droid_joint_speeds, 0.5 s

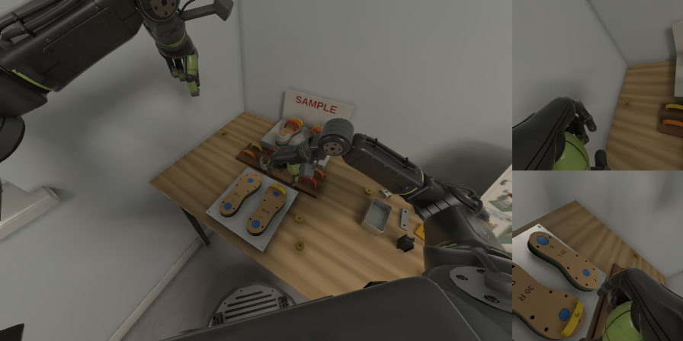R joints 45 53 -41 124 66 -76 11, 425 -165 102, 0 -1 -100, 71 70 0, 44, tips 15 6 124, 15 87 125, 7 43 74, -10 40 66, -21 39 60. L joints 107 18 -77 79 71 -92 58, 571 46 331, 0 0 -100, -100 0 0, 16, tips 17 -25 106, 17 -69 107, 6 -44 74, -10 -40 66, -21 -39 59. Torso joints 367. Base. Head -11 49. Camera 100 -17 533, 65 -13 -75, -20 -98 0

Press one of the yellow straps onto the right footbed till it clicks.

[-0.19, -0.01, -0.08, 0.03, -0.20, 0.15, 0.01, 0.54, 0.000, 0.000, 0.000, 0.000, 0.000, 0.000, 0.000, 0.000, 0.000, 0.000, 0.000, 0.000, 0.000, 0.000, 0.000, 0.00, 0.00, 0.00, 0.00, 0.00, 0.00, 0.00, 0.83, 0.000, 0.000, 0.000, 0.000, 0.000, 0.000, 0.000, 0.000, 0.000, 0.000, 0.000, 0.000, 0.000, 0.000, 0.000, 0.000, 0.000, 0.000, 0.000, 0.00, 0.00]
